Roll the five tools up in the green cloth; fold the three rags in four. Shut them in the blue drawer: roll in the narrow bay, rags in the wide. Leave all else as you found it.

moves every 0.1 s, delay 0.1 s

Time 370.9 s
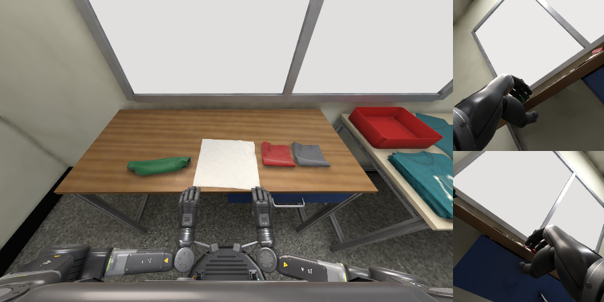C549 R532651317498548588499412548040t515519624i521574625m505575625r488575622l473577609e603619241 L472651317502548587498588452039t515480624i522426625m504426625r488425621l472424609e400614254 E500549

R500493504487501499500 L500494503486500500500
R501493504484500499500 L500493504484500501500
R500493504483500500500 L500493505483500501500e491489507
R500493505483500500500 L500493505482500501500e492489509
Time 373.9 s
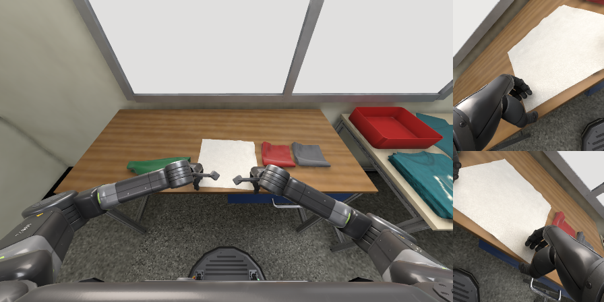C549 R532644324499600492499508600040t515519624i521574625m505575625r488575622l473577609e602609268 L472644329499600492496492400039t515480624i522426625m504426625r488425621l472424609e398596279 E500549

hold
R500500500
R500501500 L501500499
R499501499 L501501499
R499501499 L500502499
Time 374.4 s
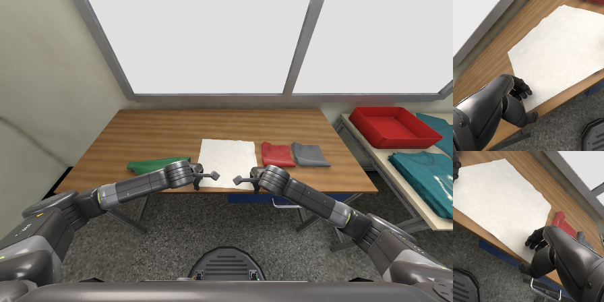C549 R532645324500600492499508600040t515519624i521574625m505575625r488575622l473577609e602609268 L472645329499600492496492400039t515480624i522426625m504426625r488425621l472424609e398596279 E500549

R500501499
R500501499 L500501500
R500502499m499500500 L500502499i499500500m500499500
L500501499
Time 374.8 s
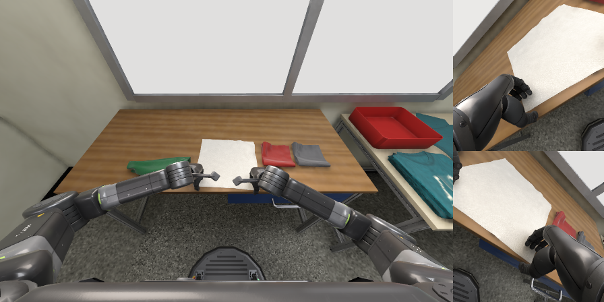C549 R532645324499600492499508600040t515519624i521574625m505574625r488575622l473577609e602610268 L472645329499600492496492400039t515480624i521426625m504427625r488425621l472424609e398597279 E500549

Lm501499500
hold
Ri500501501
R501501499
hold
R501501499500499499500 L499501498
R501501497501499499500 L499501497i500499500
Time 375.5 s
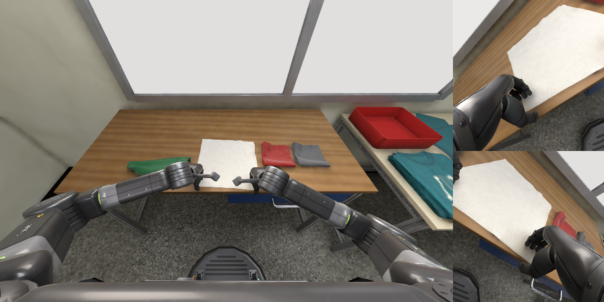C549 R532645324499600492498508600040t515519624i521574626m504574625r488575622l473577609e602610268 L472645329499600492496492400039t515480624i521426625m505426625r488425621l472424609e398597279 E500549

R501502496503499499500m500500501 L500502495m499499500
R501502496505500499500 L500502492500499500500m499499501
R501503495507500500500 L499502489
R501503494509500500500m501500500 L499502487500500501500
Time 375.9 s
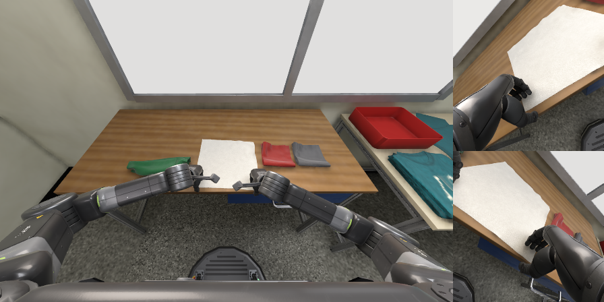C549 R532646323501600499497501600041t515519624i521575626m504575626r488575622l473577609e603610266 L472645327500600493497493400041t515480624i521425625m504425625r488425621l472424609e397597278 E500549

R500503493510500500500i499499499 L499503487504500501500i501501500
R500502494511500500500i500499499m500499499 L499503490508499500500m500501500
R500502495511500501500 L499504492511500499500i500501500
R500502495512500501500 L499504493512500500500
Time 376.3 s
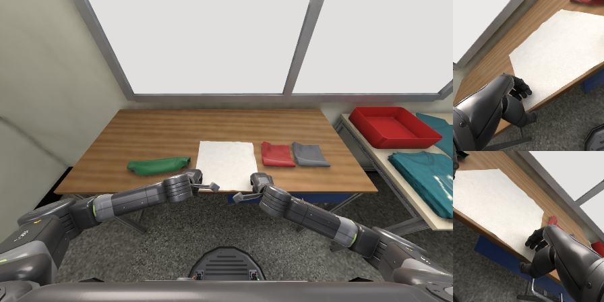C549 R532647321501599514497486599040t515519624i521574625m504575625r488575622l473577609e605611260 L472646323500600502498502400040t515480624i522425625m504425625r488425621l472424609e396599274 E500549

R500502495512500500500 L500503492512500500500
R500503495511500500500 L500503493513500500500m500501500
R500504496511500501500 L500503494513500499500
R500506496511500501500 L499503495513500499500m501502500
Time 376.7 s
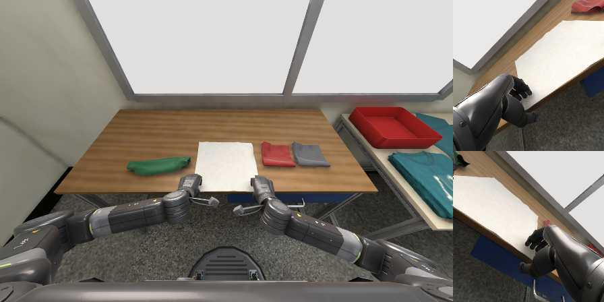C549 R532648320500595533497467595040t515519624i521574625m504574625r488575622l473577609e607613252 L472647321500597523498523403040t515480624i521426625m504425625r488425621l472424609e394603267 E500549

R500506496511500500500 L500503495513500500500m500501500
R500506496511500500500m500500501 L500504495513500500500
R500505496511500500500 L500505495512500499500
R500504496511500500500 L500506496512500499500
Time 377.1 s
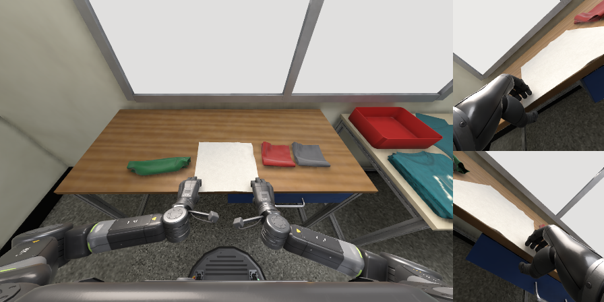C549 R532649319499589546498454589041t515519624i521574625m504576625r488575622l473577609e607614247 L472648320500592539498539408039t515480624i521426625m504426625r488425621l472424609e394605263 E500549

R500504497511500501500m500497500 L500507496513500500500
R500504497511500501500 L500506496513500500500
R500504497511500500500 L500505496512500500500
R500505497510500500500m500497499 L500504497512500499500
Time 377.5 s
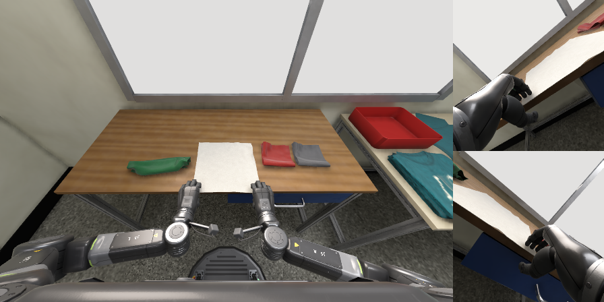C549 R532650318499580560498440580041t515519624i521574625m504576626r488575622l473577609e607616242 L472650319501583556498556417041t515480624i521425625m504424626r488425621l472424609e394608257 E500549

R500506498511500501500 L500503497512500499500m501502499
R500506498511500501500i500500501 L500503497512500500500
R500506498510500500500 L500503498513500500500
R500505498510501500500i500498500m501496499 L500503498513500500500
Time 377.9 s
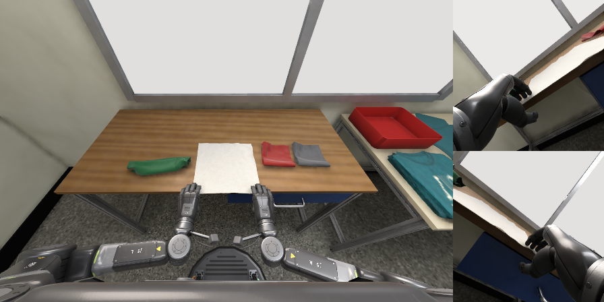C549 R532652317498568573498427568042t515519624i521576626m504576626r488575622l473577609e606617238 L472651318501572570498570429040t515480624i521426625m505426625r488425621l472424609e395611253 E500549

R500504498511501500500 L500505498512500499500
R500503499511500500500 L500506499512500499500
R500503499509500501500i499497500 L499505499512499500500m499500501
R500503500508500501500 L500505499510500500500m499500501
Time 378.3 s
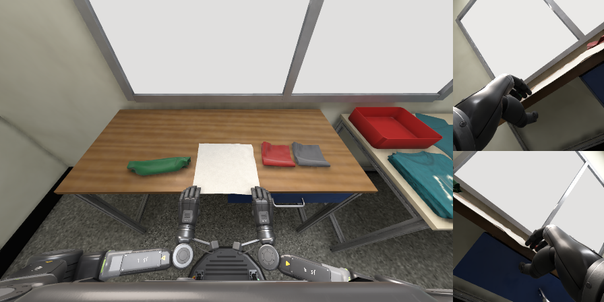C549 R532652317498554584498416554040t515519624i521575626m505574625r488575622l473577609e603619237 L472652317502555583499583445040t515480624i521425625m504425625r488425621l472424609e399615251 E500549

R501503500507500500500 L500503499507500500500
R501503501505500500500 L500501500505500500500
Ri500497499m499497499 L500501501503500500500
L500500501i500502500m500502499
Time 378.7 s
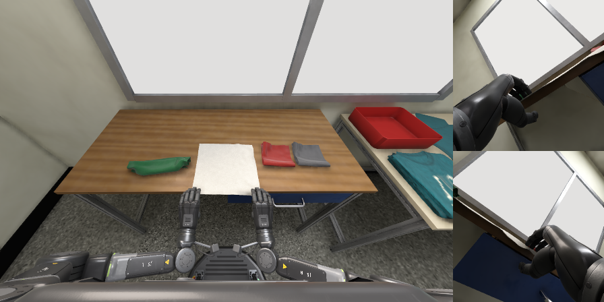C549 R532653316498547588498412547040t515519624i520575626m504574625r488575622l473577609e601620237 L472653317502548588499588452041t515480624i521425625m504424626r488425621l472424609e401616250 E500549

R501502501500501500500i501497499
Lm500502499
hold
hold
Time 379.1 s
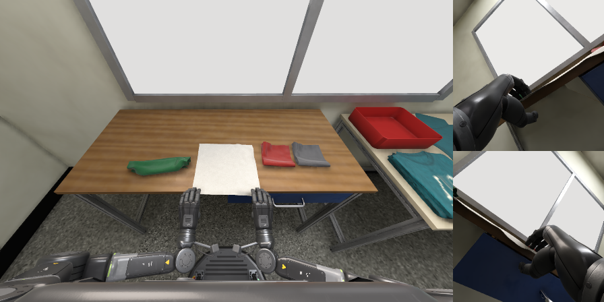C549 R532653316498547588499412547040t515519624i521575625m504574625r488575622l473577609e601620237 L472653317502548588499588452040t515480624i521425625m504425625r488425621l472424609e401616250 E500549

hold
Rm500498500 L500501501
L500501500
L500501499
L500502499
Rm501497500 L500502498
L500502498i500503500m501503500
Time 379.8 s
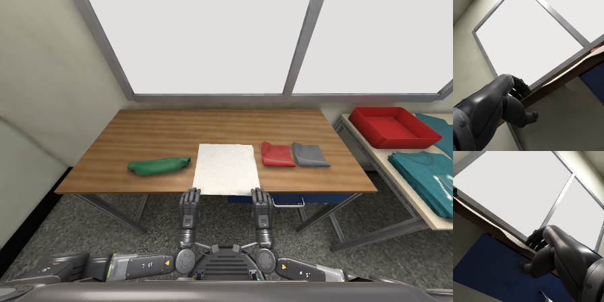C549 R532653316498547588499412547040t515519624i521575625m504575625r488575622l473577609e601620237 L472653316502547588499588453041t515480624i521425626m504425625r488425621l472424609e401616250 E500549

Ri499497500 L500502499
L500502500
hold
Li500504499m500504499
Lm500505499
R500501503t500503500i500495500m500495500r500497500l500498500 Lt500497500i500506499m499502499r500502500l500502500
R500498503t500505500i500494500m500494500r500495500l500496500 L500499502t500495500m499501500r500505500l500504500
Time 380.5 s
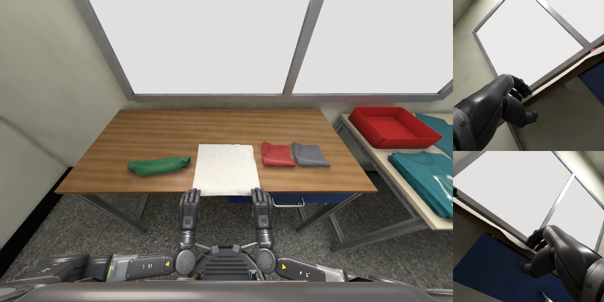C549 R532653316498547588499412547040t515519624i521575625m504575626r488574622l473577609e601620237 L472653316502547588499588453040t515480624i521425625m505424625r488426621l472424609e401617250 E500549

R501496504t500505500r500495500l500496500 L500496503i500505500l500504500
R501495504t500505500i500494500m500494499r500495500l500496500 L499493504t500496500i500505500r500505500l500504500
R501493504499500500500t500504500i500494500m500494499r500495500l500496500 L500492504t500496500i500504500m500499500r500505500l500505500
R501492504t500504500i500494500m500494500r500495500l500495500 L500492504i500505500r500505500l500505500
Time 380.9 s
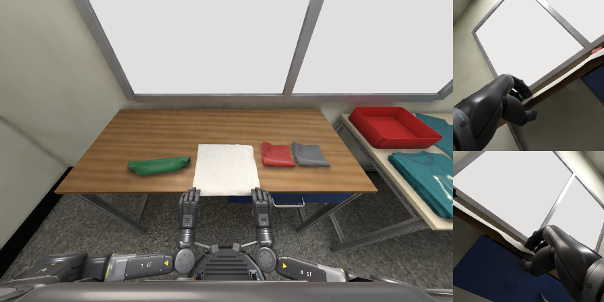C549 R532651317498547588499412547028t515525624i521568626m504568625r488568622l473572609e601620237 L472651316502548588498588452032t515475624i521431625m504425625r488431621l472429609e401616250 E500549

R501492504t500504500i500494500m500495500r500495500l500495500 L501492503t500496500i500504500r500505500l500505500
R500492503t500504500i500494500m500495500r500495500l500495500 L501492503t500496500i500504500r500505500l500506500
R500493503t500504500i500494500m500495500r500495500l500495500 L500492504t500496500i500505500r500505500l500506500
R500493503t500505500i500493500m500495500r500494500l500495500 L500492504t500496500r500505500l500506500
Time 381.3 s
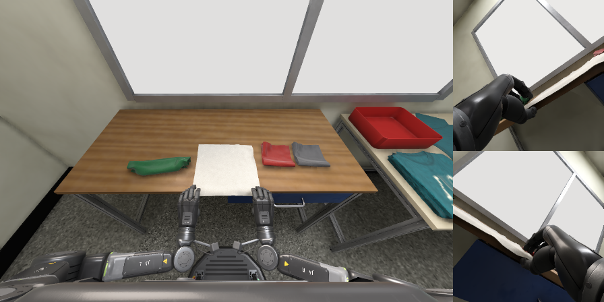C549 R532648318498548588499412548015t515530625i521560626m504561625r488561622l473565609e602619238 L472648317502548588498588452024t515470624i521436625m504424625r488439621l472437609e399615250 E500549

R500493503t500505500i500493500m500495500r500494500l500495500 L500492504t500496500i500505500r500505500l500506500
R500495502t500505500i500493500m500495500r500494500l500495500 Lt500496500i500505500r500505500l500506500
Rt500505500i500493499m500495500r500494500l500495500 Lt500496500i500505500r500505500l501506500
Rt500505500i500493498m500495500r500494500l500495500 Lt500496500i500505500r500505500l501506500
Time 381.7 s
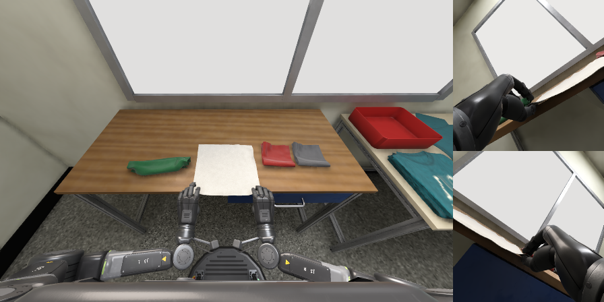C549 R532646319498548588499412548003t516536625i521553626m504555626r488554622l472559609e603619238 L472646318502548588499588452017t515466624i521442625m504424625r488444622l472443610e399614251 E500549

Rt499505500m500495500r500494500l500495500 Lt500496500i500505500r500505500l500506500
Rt500507500m500495500l500494500 Lt500496500i500505500r500505500l500505500
Ri500498499l500494500 Lt500496500i500506500r500505500
Rt501512496i500494498m500498498 Lt500495500i500506499
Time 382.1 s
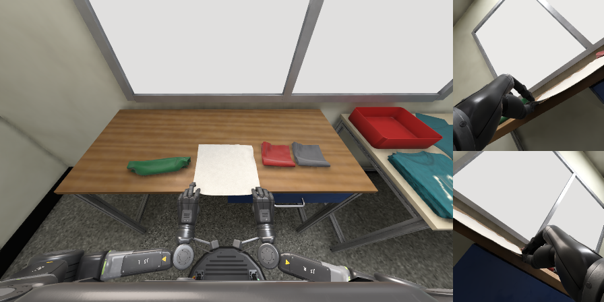C549 R532646319498548588499412548000t515538626i521550626m504550626r488548622l472552610e603619238 L472646318502548588499588452011t515462625i521447626m504424625r488450622l472450610e399614251 E500549

Rt502520492i499489496m500495497 Lt500494500i500506498
Rt503526489i498485494m500493496 Lt500492499
Lt501490496i499507497m500503499r500491500l500491500
Lt503483493i498512496m500505499
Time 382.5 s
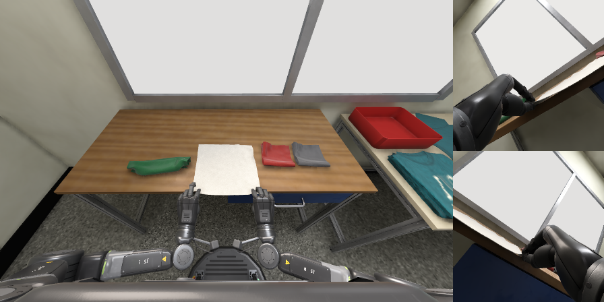C549 R532646319498548588499412548000t514540625i520550625m504550625r488548622l472549609e603619238 L472646318502548588499588452008t514460626i522448626m504424625r488453622l472451610e399614251 E500549

Lt504477490i498515494m501506499r500493500
hold
R500500501
Lt505484493i495513494m500502499r500501500l500501500
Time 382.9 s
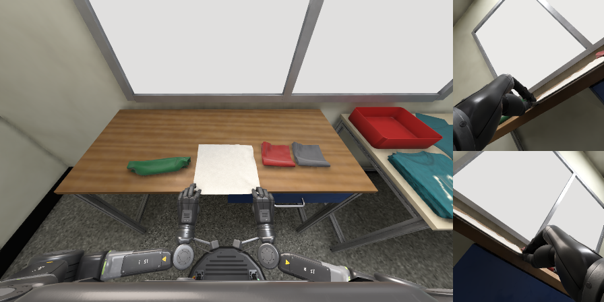C549 R532646319498548588499412548000t514540625i520550625m503549625r488548622l472549609e603619238 L472646318502548588499588452000t511449621i524452625m504430624r488444622l472442610e399614251 E500549

hold
R500500502 L499500502
Li500512495
hold
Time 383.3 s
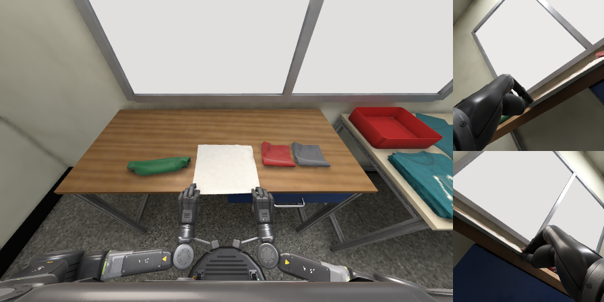C549 R531646319498548588499412548000t514540625i520550625m503549625r488548622l472549609e603619238 L472646318502548588499588452000t506446620i518454624m504431624r488445622l472443610e399615251 E500549

Lm500502500
hold
hold
R501496502498500500500 L499496501499500500500
R500491502497500500500 L500491502498500500500
